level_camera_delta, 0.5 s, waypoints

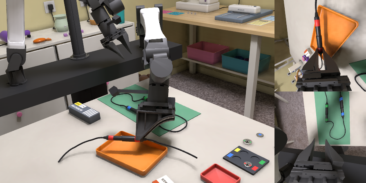R -67 334 1043, 43 89 -13, -83 34 -43, 34. L -31 448 662, -16 75 -64, 10 66 74, 15. Camera 1259, -3 43 90, 100 8 0

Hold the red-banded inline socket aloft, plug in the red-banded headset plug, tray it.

R500500500500500500500 L500502498499500500490
